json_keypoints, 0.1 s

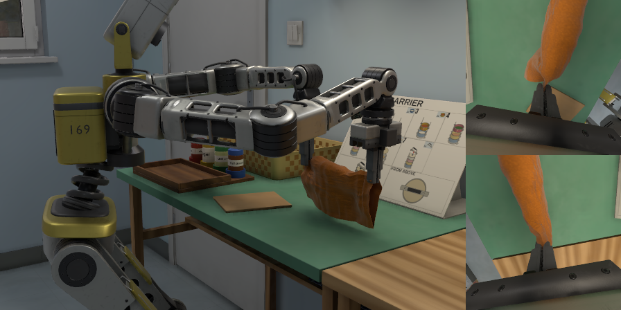R 553 -292 133, -1 2 -100, 94 34 0, 2. L 477 -79 130, 1 -2 -100, -94 -35 0, 2. Base. Camera -35 -1438 446, 23 95 -20, 97 -23 -1
{"right": {"points": [554.1, -294.2, 252.9, 543.0, -296.0, 132.9, 563.8, -288.4, 132.9]}, "left": {"points": [476.0, -77.0, 250.3, 466.2, -83.3, 130.4, 487.3, -75.5, 130.4]}, "base": [0.0, 0.0, 0.000]}

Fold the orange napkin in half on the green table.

{"right": {"points": [558.4, -292.6, 263.9, 547.1, -294.7, 143.9, 568.7, -286.8, 144.0]}, "left": {"points": [480.3, -75.5, 261.1, 470.4, -81.8, 141.1, 492.1, -73.8, 141.1]}, "base": [-0.2, 0.0, 0.000]}
